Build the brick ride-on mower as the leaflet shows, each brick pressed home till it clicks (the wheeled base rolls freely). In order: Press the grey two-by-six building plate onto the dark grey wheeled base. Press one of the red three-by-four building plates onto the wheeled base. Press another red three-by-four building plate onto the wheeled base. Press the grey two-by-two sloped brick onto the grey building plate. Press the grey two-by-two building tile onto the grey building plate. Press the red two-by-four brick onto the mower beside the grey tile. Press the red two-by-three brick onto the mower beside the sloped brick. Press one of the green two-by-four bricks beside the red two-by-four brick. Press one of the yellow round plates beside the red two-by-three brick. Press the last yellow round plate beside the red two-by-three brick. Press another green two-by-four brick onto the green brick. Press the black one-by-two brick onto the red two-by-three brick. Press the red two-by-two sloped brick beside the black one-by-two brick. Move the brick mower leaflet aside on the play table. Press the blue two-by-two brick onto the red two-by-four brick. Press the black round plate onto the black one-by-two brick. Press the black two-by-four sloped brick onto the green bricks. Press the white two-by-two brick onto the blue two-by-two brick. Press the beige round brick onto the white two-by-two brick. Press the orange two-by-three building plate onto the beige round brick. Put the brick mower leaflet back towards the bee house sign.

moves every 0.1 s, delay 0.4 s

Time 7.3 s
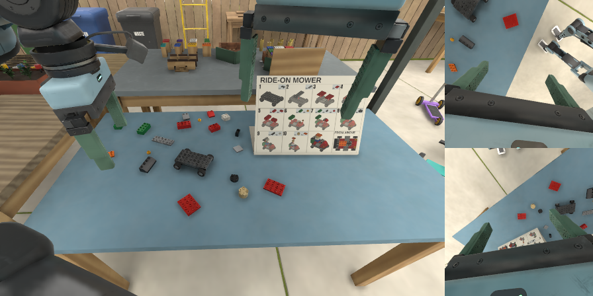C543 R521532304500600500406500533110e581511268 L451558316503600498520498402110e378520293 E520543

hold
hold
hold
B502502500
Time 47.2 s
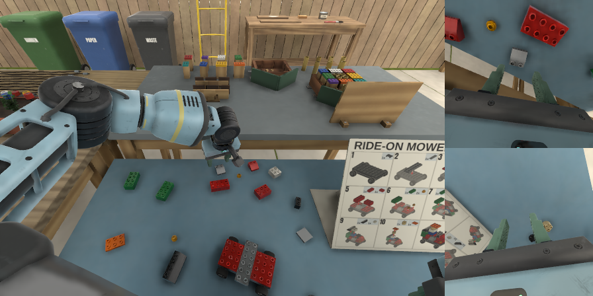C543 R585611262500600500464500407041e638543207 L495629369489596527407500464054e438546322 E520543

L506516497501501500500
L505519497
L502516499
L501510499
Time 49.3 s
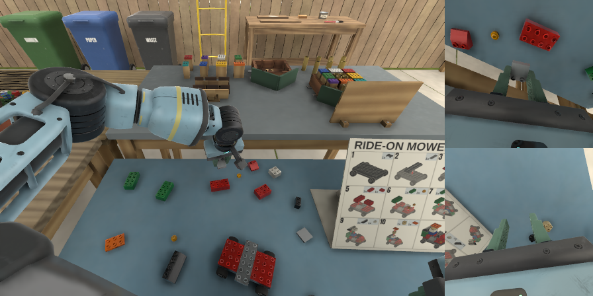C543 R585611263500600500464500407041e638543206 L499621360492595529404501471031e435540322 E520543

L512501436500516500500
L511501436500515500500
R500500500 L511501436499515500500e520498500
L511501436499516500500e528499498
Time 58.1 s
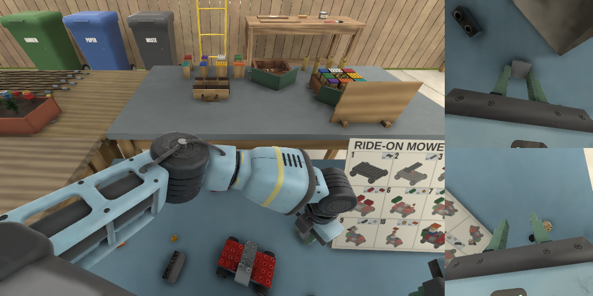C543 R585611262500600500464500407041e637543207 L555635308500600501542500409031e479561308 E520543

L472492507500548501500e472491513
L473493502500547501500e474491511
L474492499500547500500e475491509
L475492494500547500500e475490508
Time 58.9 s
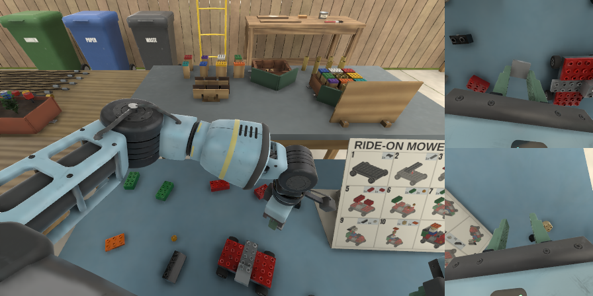C543 R585611263500600500464500407041e638543207 L533626313501600500427501432031e457552319 E520543

L482496476500543500500e489492502
L486502482500533501500
L493511490500519501500
L497514496500507500500
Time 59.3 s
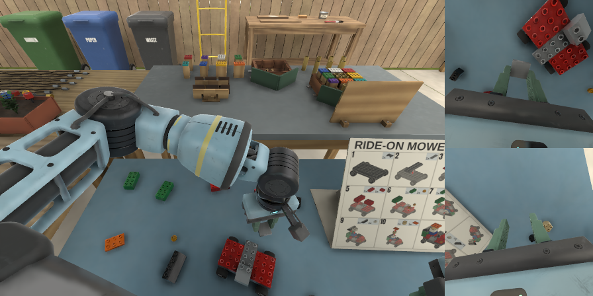C543 R585611262500600500464500407041e637543206 L523623305501600500400501496031e449549321 E520543

hold
L500502500500500500500
hold
hold
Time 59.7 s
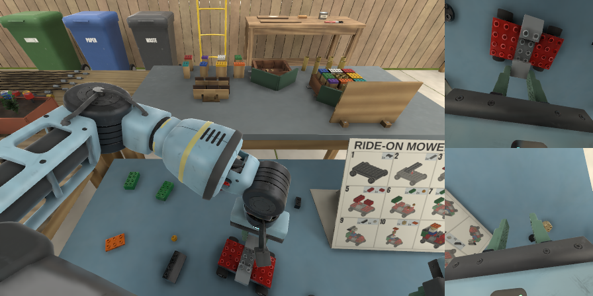C543 R585611262500600500464500407041e638543206 L519625299500600500407500537031e448549321 E520543

L500503501
L500506501
L500506501
L500504500
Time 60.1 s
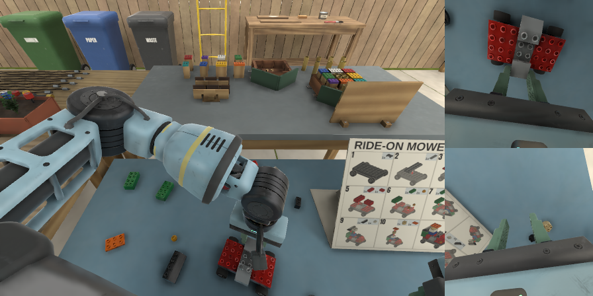C543 R585611262500600500464500407041e637543206 L519626299500600500407500537031e448549321 E520543

L500502499
L500502498
L499502498
L499502498
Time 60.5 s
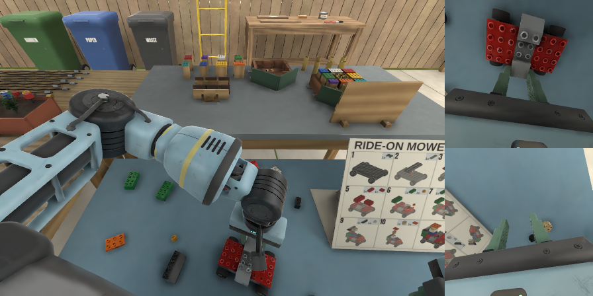C543 R585611262500600500464500407041e638543206 L519629299500600500407500537031e448551321 E520543

L500502499
hold
L500505500
L500507500
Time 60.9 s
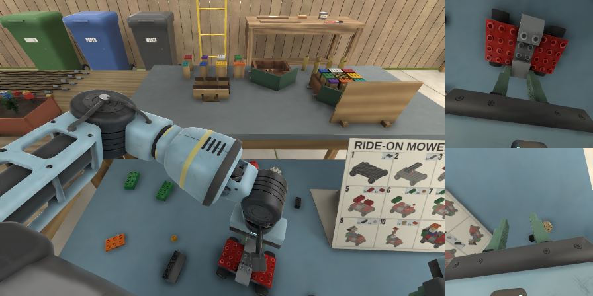C543 R585611262500600500464500407041e637543206 L518629298500600500407500537031e448551321 E520543

L499509500
L499509500
hold
hold
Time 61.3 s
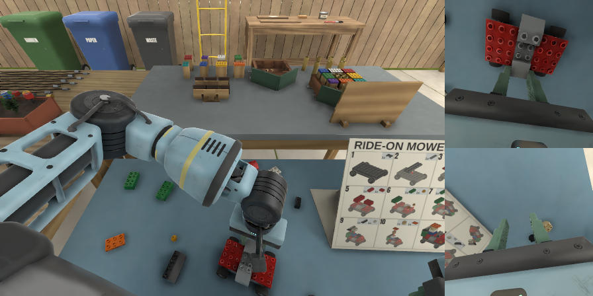C543 R585611262500600500464500407041e638543207 L519630299500600500407500537031e448551321 E520543

L499505501
L499502501
L499501501
hold
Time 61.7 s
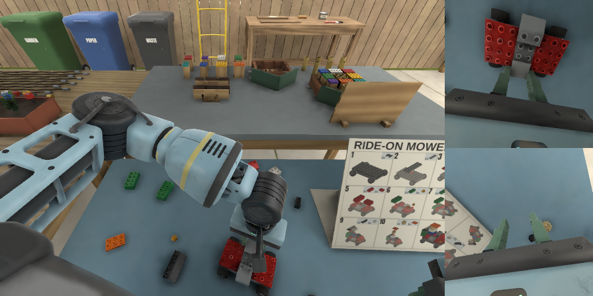C543 R585611263500600500464500407041e638543207 L519630299500600500407500537031e448552321 E520543

hold
hold
L500501500500500500523
hold
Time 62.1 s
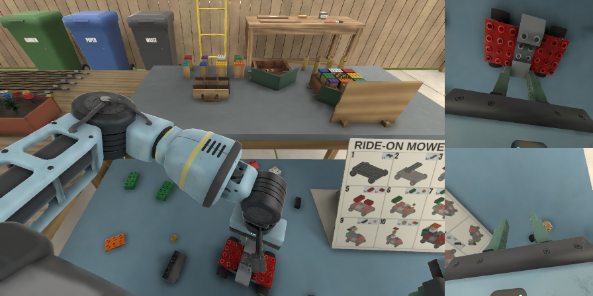C543 R585611262500600500464500407041e638543206 L519630299500600500407500537031e448552321 E520543

hold
hold
L500498500
L500490500
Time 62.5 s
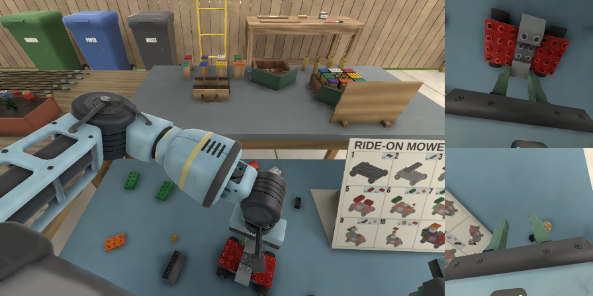C543 R585611262500600500464500407041e638543206 L519630298500600500407500537046e448552321 E520543

L499483504500496500500
L493485516500481500500e488489502
L487491528500466500500e479492503
L484497537500457500500e476499502
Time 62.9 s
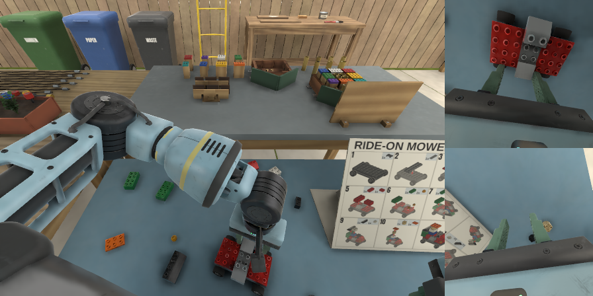C543 R585611262500600500464500407041e637543206 L518628298500600500407500537054e448551321 E520543

L483501540499453500500e476503501
L483502541500452500500e478503500
L483503541500451500500e481503500
L483503541500451500500e482504499
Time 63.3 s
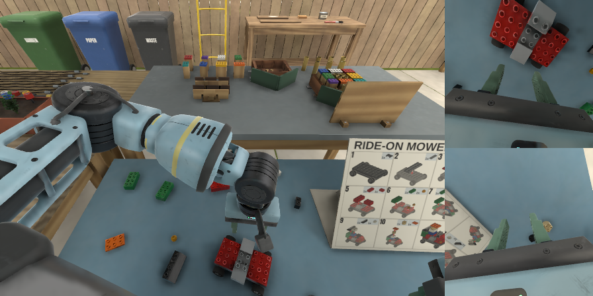C543 R585611262500600500464500407041e638543206 L513624311500600500401500485054e440548322 E520543

L483503541500452500500e486503499
L483503541500452500500e489502499
L483503540500452500500e491502499
L484502538500454500500e493502499
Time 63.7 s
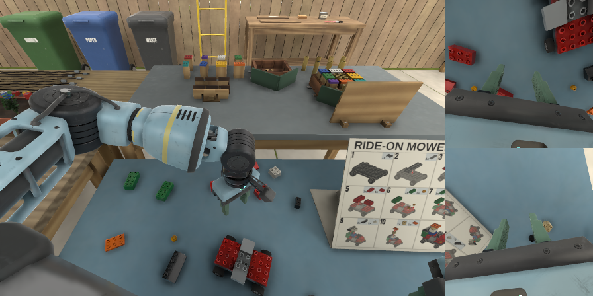C543 R585611263500600500464500407041e638543207 L505625329500600500437500422054e432550321 E520543

L485504534500459500500e495503499
L490509523500473500500
L496511511500487500500
L499507503
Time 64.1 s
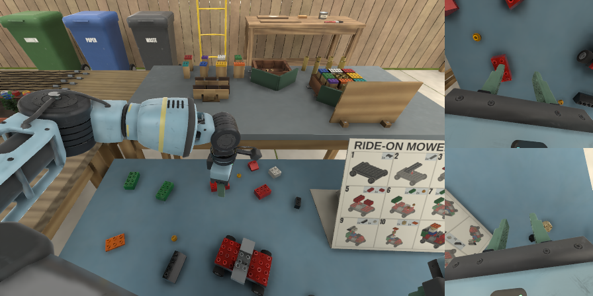C543 R585611262500600500464500407041e638543207 L499626344500600500495500400054e428551321 E520543

L500502501501499500500
hold
L500500500
L500502500
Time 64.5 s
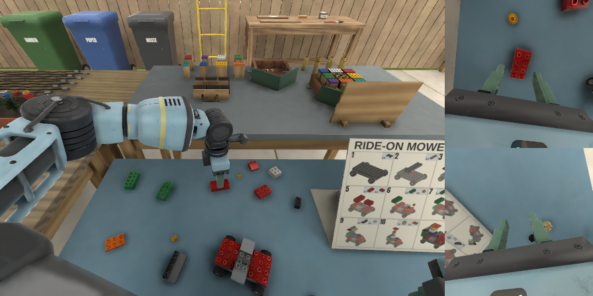C543 R585611262500600500464500407041e637543206 L496629351500600500521500402054e428553321 E520543

L503509499
L504517498
L503520498
L501517500
